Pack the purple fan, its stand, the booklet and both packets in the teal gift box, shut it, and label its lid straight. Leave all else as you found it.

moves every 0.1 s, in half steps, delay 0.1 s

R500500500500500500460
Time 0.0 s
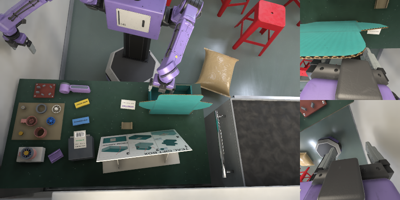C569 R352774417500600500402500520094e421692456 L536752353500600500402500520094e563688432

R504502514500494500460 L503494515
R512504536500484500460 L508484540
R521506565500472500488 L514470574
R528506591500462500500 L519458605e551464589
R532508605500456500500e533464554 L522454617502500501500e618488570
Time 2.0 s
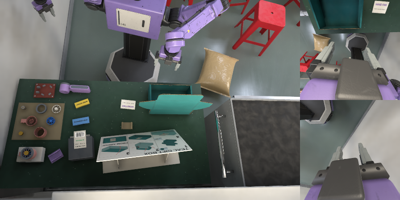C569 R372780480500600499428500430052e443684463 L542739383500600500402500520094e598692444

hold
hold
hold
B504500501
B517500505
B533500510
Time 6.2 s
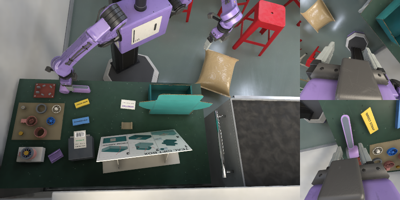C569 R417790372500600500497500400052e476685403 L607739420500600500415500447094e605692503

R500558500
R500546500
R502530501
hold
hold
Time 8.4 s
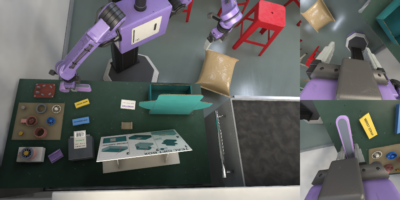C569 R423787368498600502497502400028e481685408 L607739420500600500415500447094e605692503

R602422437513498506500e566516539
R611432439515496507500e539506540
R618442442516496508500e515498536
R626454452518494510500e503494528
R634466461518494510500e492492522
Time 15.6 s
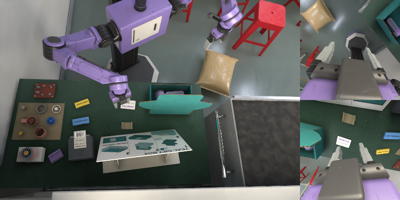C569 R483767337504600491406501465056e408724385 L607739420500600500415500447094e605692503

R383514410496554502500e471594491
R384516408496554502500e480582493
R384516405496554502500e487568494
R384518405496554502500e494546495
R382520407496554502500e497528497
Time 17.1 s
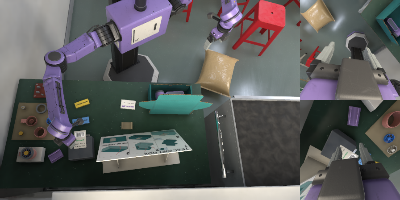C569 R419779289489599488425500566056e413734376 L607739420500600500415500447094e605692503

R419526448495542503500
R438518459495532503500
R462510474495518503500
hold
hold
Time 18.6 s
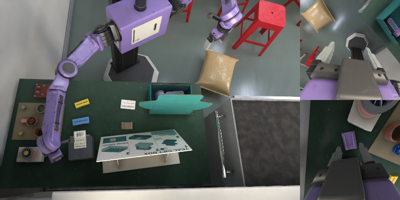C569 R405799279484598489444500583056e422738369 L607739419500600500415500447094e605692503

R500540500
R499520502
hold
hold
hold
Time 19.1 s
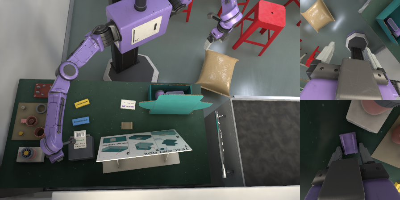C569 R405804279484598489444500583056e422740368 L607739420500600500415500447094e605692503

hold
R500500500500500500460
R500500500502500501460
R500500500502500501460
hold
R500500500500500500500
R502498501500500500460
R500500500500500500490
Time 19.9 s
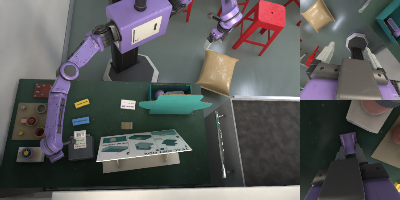C569 R405804279484598490444499583033e423740368 L607739420500600500415500447094e605692503

R500500500500500500490
R500488500500500500490
R500466500
R505438504500492500500e485486511
R511412509500482500500e476478519
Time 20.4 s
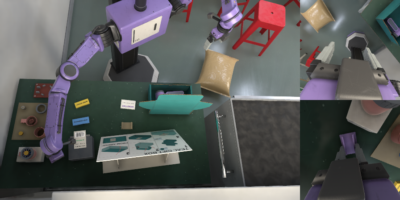C569 R405802279484598490444499583033e422739368 L607739419500600500415500447094e605692503

R525394523500472500500e455470538
R541386542500464500500e438472552
R560392563500462500500e425488562
R577408583500462500500e421516564
R591428594501466498500e430542556
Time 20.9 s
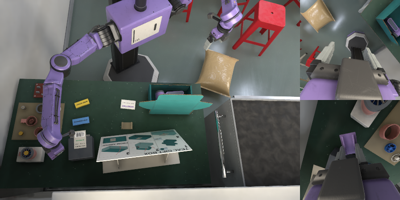C569 R412782286486598486428500570033e410736378 L607739420500600500415500447094e605692503

R600446602503470500500e444560545
R605460606503472500500
R606470610502476501500
R606476610502476501500
R609484609503478500500
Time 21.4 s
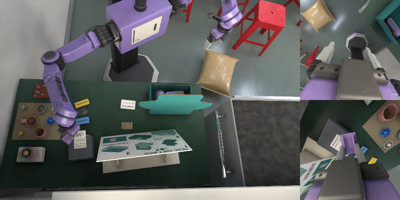C569 R431772305489598483416500555033e401748386 L607739420500600500415500447094e605692503

R612490609503478500500
R615494606503478500500
R617498606503476500500
R620500603503474500500
R621502601503474500500
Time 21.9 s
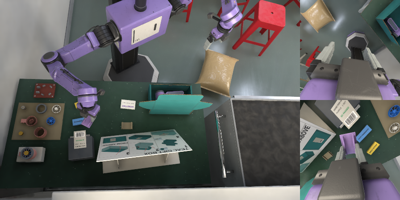C569 R453770325491598482409500541033e401750387 L607739420500600500415500447094e605692503

R624506598503474500500
R628508594503474500500e526442475
R630510591504474498500e537436468
R634512586503474497500e549428463
R637514583503476497500
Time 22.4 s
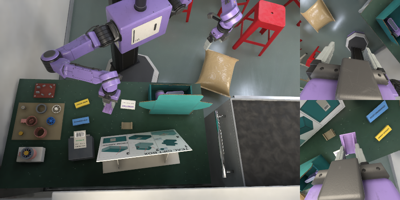C569 R477771343494598481403499525033e406738382 L607739420500600500415500447094e605692503

R639514574501478498500
R642514567501480498500
R648514553501480498500
R651514540503482497500
R654514524503484497500
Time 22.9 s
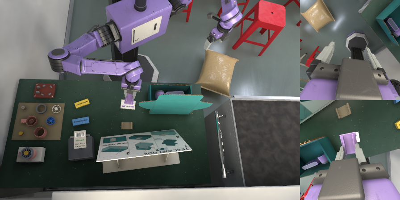C569 R503773355496598480401499512033e425720373 L607739420500600500415500447094e605692503

R656512513503484497500e645454467
R655512502501486498500e647472471
R651512493501486498500e644486477
R634510489500490497500e628496484
R608510489500492497500
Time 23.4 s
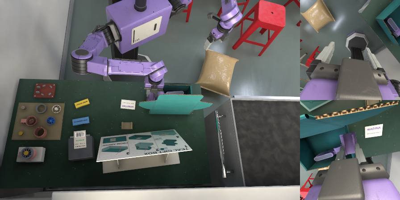C569 R532775356498598481400498502033e452713368 L607739420500600500415500447094e605692503

R575506492500494497500
R542504496
R520502498
hold
hold
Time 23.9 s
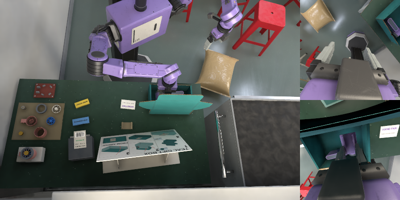C569 R545776355500598481400499499033e461714368 L607739420500600500415500447094e605692503

hold
R501520493
R500542484501500498500
R500570482e503536481
R500588484e502542478
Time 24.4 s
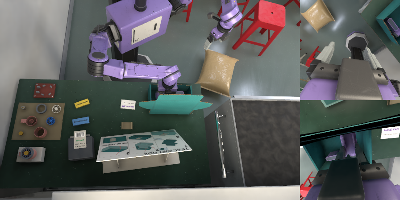C569 R545780353500598481400500499033e462716366 L607739420500600500415500447094e605692503

R501598493e505546478
R500598497e508542481
R500584500e507536485
R499568502e507530488
R499552502
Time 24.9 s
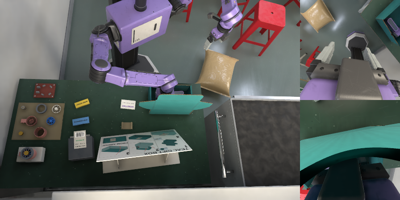C569 R545798352500598481400500499033e463724363 L607739420500600500415500447094e605692503

R499540502
R500526500
hold
hold
hold
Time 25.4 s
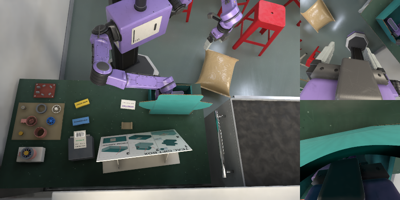C569 R545803352500598481400500499033e464726362 L607739420500600500415500447094e605692503

hold
R500500500500500500512
hold
hold
hold
R500484500
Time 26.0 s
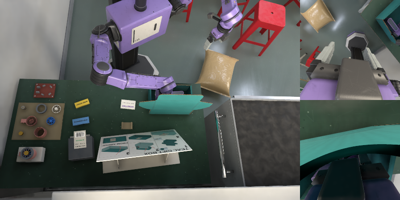C569 R545803352500598481400500499045e464726362 L607739420500600500415500447094e605692503

R500456500
R500420500e487468513
R500384500e485454518
R499376502500492500500e479456519
R495390503502480501500e477466515
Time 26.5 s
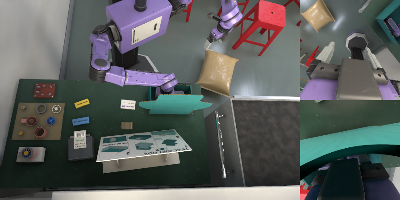C569 R545788352501598481400500498045e462720364 L607739420500600500415500447094e605692503

R487420510502466501500
R477448515503456500500
R466468519503450500531
R457480524502446501500
R447488526502446501500e433522496
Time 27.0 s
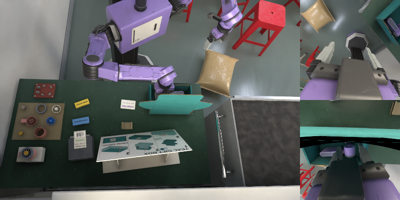C569 R540777354506598483404501471076e453718365 L607739420500600500415500447094e605692503

R440494528503446503500e427528497
R435498524503446503500e423534498
R432500519503446503500e422536503
R429504514503446503500
R428506508503446503500
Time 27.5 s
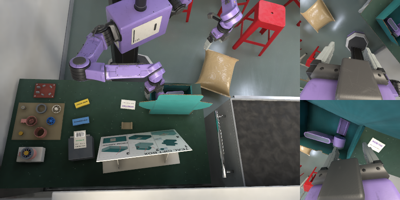C569 R528776359511599487421501439076e439724365 L607739420500600500415500447094e605692503

R425510502503446503500
R422512497502446501500
R420516493500446503500
R418520489500446503500
R421524486502448504500
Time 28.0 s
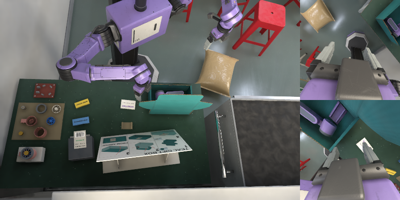C569 R513779359513599492448500414076e423733370 L607739420500600500415500447094e605692503

R420528483502448504500
R421530479502448504500
R426530477500448503500
R434528476500454503500
R450522479500462503500
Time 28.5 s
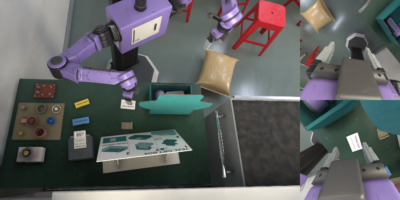C569 R498784355513599498481501402076e411742376 L607739420500600500415500447094e605692503

R464516483500474503500
hold
hold
hold
R500500500
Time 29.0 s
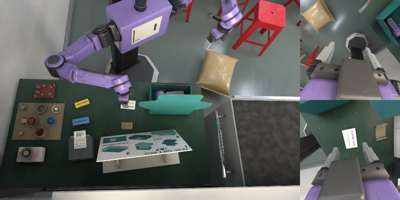C569 R494786353512599500492501400076e408744379 L607739420500600500415500447094e605692503

hold
R501504498
R501528498
R501556498
R500586500499500502500
R498600499
R498590499
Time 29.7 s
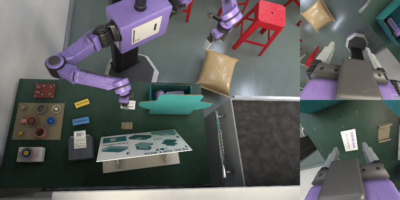C569 R494797353512599499492500400076e408746378 L607739420500600500415500447094e605692503

R498570499
R500542500
hold
hold
hold
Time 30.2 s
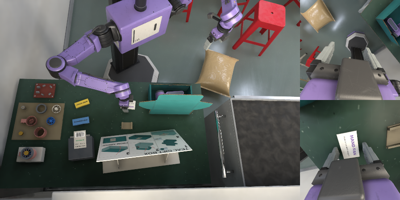C569 R494806352512599499492500400076e408747378 L607739420500600500415500447094e605692503

hold
R500500500500500500460
R500500500500500500460
R500500500500500500460
R500500500500500500460
R500500500500500500490
R500500500498500499490
R500490500500500500490
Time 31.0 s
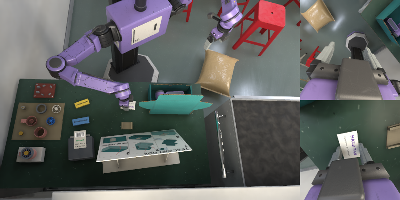C569 R494806352512599499492500400054e408747378 L607739420500600500415500447094e605692503

R500470500
R503448503500508500500
R507436504500520500500
R516428508500534500500
R528426513500544500500e524480481
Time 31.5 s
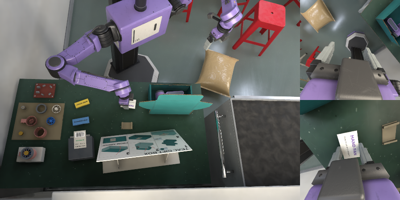C569 R495797353512599498484500401054e408745378 L607739420500600500415500447094e605692503

R540424518500550500500
R550424521500554500500
R560428522500554500500
R567434522500554500500
R576444522501554498500
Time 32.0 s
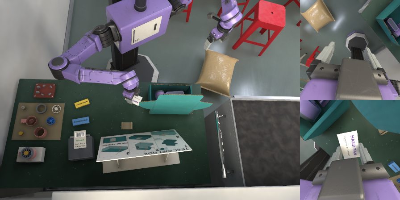C569 R504783356510599494451499413054e416738372 L607739420500600500415500447094e605692503

R583454520501554498500
R592464517501554498500e592442468
R601474516500554500500e604444469
R608484514498554499500
R612492513498554499500
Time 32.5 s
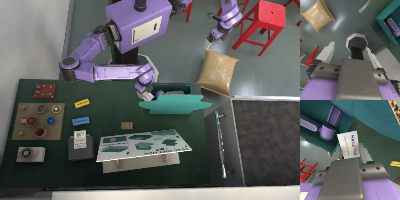C569 R522776360507599491423499436054e435726366 L607739420500600500415500447094e605692503

R614496507498554499500
R618500502500552497500e625460497
R620504496500552497500e628468503
R623506490500554497500e630478510
R622510485498554499500e632484517
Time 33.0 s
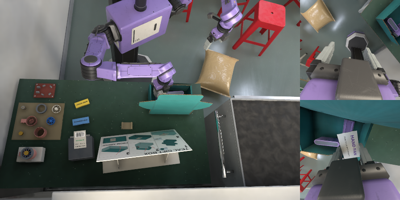C569 R545776360503599489406499467054e459718365 L607739420500600500415500447094e605692503

R619512482498552499500e630494522
R608512480498546499500e616502524
R588508482497536497500
R561506486498526496500
R533504491
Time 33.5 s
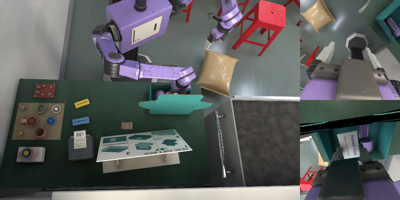C569 R565777357499599488400499496054e481717370 L607739420500600500415500447094e605692503

hold
hold
hold
hold
R498520490
R498540483500498503500
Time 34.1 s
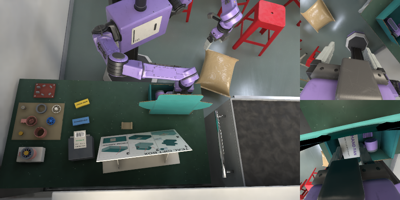C569 R566778356500599487400500499054e483718370 L607739420500600500415500447094e605692503

R498568480e507536485
R498586483e507544482
R501596490500500500500
R498596496
R498584499
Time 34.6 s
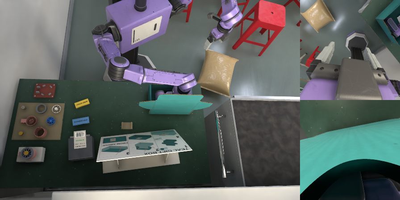C569 R566792353499599488400499498054e484725367 L607739420500600500415500447094e605692503

R499570502
R500552500e504526493
R500540500e501524493
R500524500
hold
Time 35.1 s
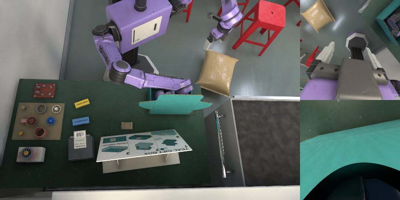C569 R566804353499599488400499498054e485730366 L607739420500600500415500447094e605692503

R500504500
hold
hold
R500500500500500500512
hold
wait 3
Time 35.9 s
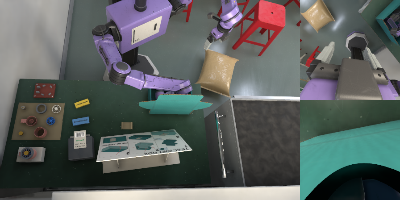C569 R566805353500599488400499498066e485730366 L607739420500600500415500447094e605692503

hold
R500484500
R500456500
R500418500
R500384500e490450515
R493372502500506500500e486444517
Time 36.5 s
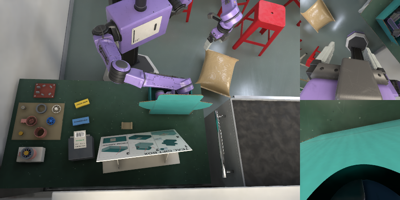C569 R566796353500599488400499498066e484725367 L607739420500600500415500447094e605692503

R482380506500516500500e480444517
R453408510499530502500e460442514
R418436517499540502500e428442508
R383462522499546502492e398446503
R359478523499546502500e375452503
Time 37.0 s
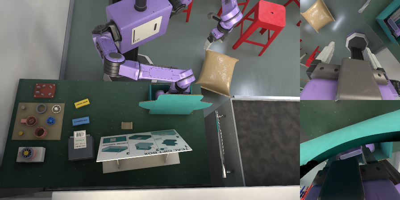C569 R556778355497599487401500517058e474714369 L607739420500600500415500447094e605692503

R346490522499544502500e364464507
R341496519499542502500e359476510
R339502514499538502500e355492514
R339506506500536503500e354506519
R339510496500534503500e354524522
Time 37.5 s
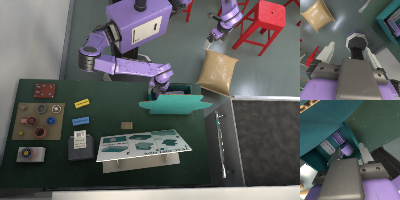C569 R526776358494599486410501543058e447710371 L607739420500600500415500447094e605692503

R339512483500532503500e356540526
R343516470500528503500e359558528
R347520458500526503500e368574530
R352524449500524503500e378588534
R355528439499522504500e391602534
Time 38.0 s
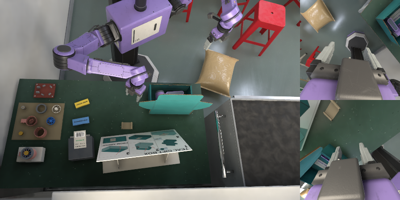C569 R496779353492599488419501559058e419721377 L607739420500600500415500447094e605692503

R358530433499522504500e405612536
R362532429499520504500e419628534
R362532429500522503500
R357530430499526504500
R356524435499534504500
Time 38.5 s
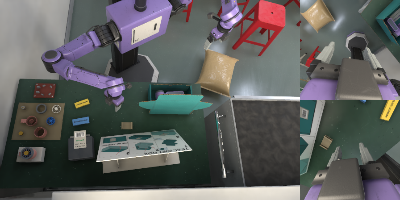C569 R470784340489599489429500570058e403745384 L607739420500600500415500447094e605692503

R358514439498544506500e469584540
R367506447498550506500e474552538
R375500453498554506500e479522532
R386496459498554506500e484510526
R395492464499554504500e487498518
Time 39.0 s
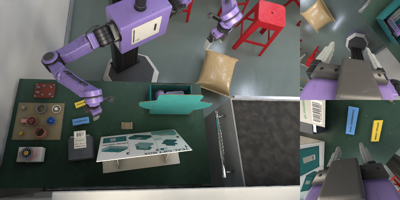C569 R445785330484598492454500589058e397757391 L607739420500600500415500447094e605692503

R411492470499548504500e490488512
R430492475499540504500e492484509
R453494484499528504500e496486505
Re499492502
R490498497
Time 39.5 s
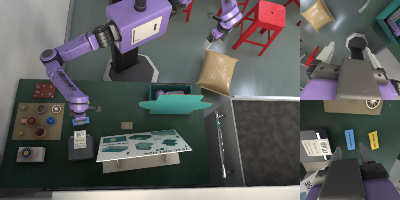C569 R431784325481598496478500597058e396755393 L607739420500600500415500447094e605692503

R496500499
hold
hold
R500530500
R500560500
R499592502
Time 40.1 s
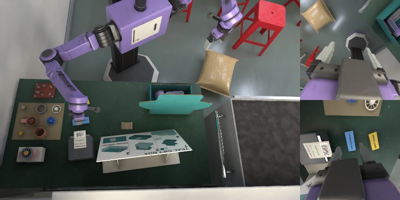C569 R431786325480598496478500598058e396756394 L607739420500600500415500447094e605692503

R499604502500500497500
R500594503
R502574501
R502544501
hold
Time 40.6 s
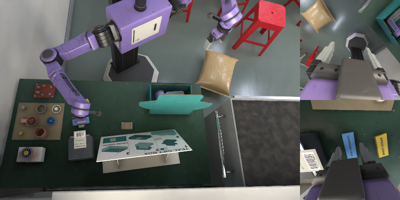C569 R431803325481598496479500598058e395759397 L607739420500600500415500447094e605692503

hold
hold
hold
R500500500500500500460
R500500500500500500460
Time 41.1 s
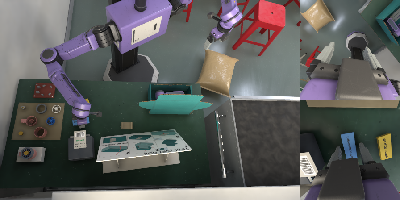C569 R431805325482598496478500598049e395759397 L607739420500600500415500447094e605692503

R500500500500500500460
R500500500500500500490
R500496500500500500490
R500480500500498500490
R502462501500496500500
R512450505500486500500
